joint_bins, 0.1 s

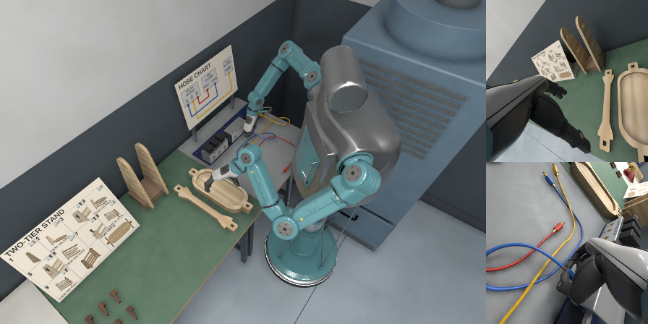R joints 50 83 -99 102 78 -24 -28, 274 -445 32, -16 -27 -95, 65 70 -31, 1, tips 18 35 106, 18 58 107, 6 45 63. L joints 45 8 -41 113 11 -112 45, 469 62 286, 0 0 -100, -100 0 0, 96, tips 15 12 123, 21 -106 124, 4 -106 125. Torso joints 458. Base. Camera 475 750 1315, -8 -61 -79, -99 13 0

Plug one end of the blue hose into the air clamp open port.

128 128 128 127 130 128 126 0 128 128 128 128 128 128 128 128 128 128 128 128 128 128 128 128 255 128 128 128 128 128 128 128 128 128 128 128 128 128
